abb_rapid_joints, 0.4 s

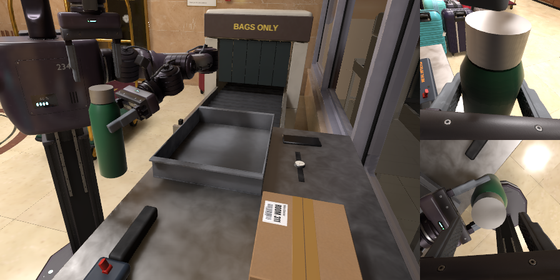R joints 160 -15 -124 69 -74 81 164, 409 88 355, 0 0 -100, 0 -100 0, 74. L joints 69 88 -61 137 -23 25 87, 412 87 243, 28 -91 -31, -96 -29 0, 66. Torso joints 705. Camera 1053 -3 495, -78 45 -44, 50 87 2
T_ROB_R: MoveAbsJ [160.0,-14.7,-123.7,69.5,-73.7,80.8,163.7], vmax, fine, tool0;
T_ROB_R: g_MoveTo 74.0;
T_ROB_L: MoveAbsJ [68.7,88.2,-61.5,136.6,-23.4,25.2,86.6], vmax, fine, tool0;
T_ROB_L: g_MoveTo 66.0;
Set_torso [705.4];

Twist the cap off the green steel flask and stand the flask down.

T_ROB_R: MoveAbsJ [158.0,-13.3,-121.3,70.8,-74.6,77.4,164.7], vmax, fine, tool0;
T_ROB_L: MoveAbsJ [68.7,88.2,-61.5,136.6,-23.3,25.3,86.6], vmax, fine, tool0;
T_ROB_L: g_MoveTo 56.1;
